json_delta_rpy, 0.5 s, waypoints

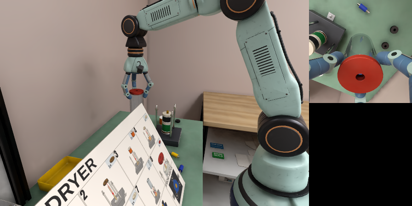R 454 -105 230, -1 0 -100, 100 2 -1, 52, tips 0 -35 146, 30 17 146, -29 17 146. Base. Camera 203 543 448, 24 -91 -35, -96 -27 3

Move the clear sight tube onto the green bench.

{"arm": {"position": {"x": 33.1, "y": 24.8, "z": -113.4}, "rotation": {"roll": 0.3, "pitch": -0.6, "yaw": 0.0}, "grip": 0.26, "thumb": {"thumb_x": 0.0, "thumb_y": 10.5, "thumb_z": -2.7}, "index": {"index_x": -12.2, "index_y": -7.4, "index_z": -4.3}, "middle": {"middle_x": 12.9, "middle_y": -7.8, "middle_z": -4.1}}, "base": {"forward": -0.1, "left": -0.2, "turn_left": 0.0}}
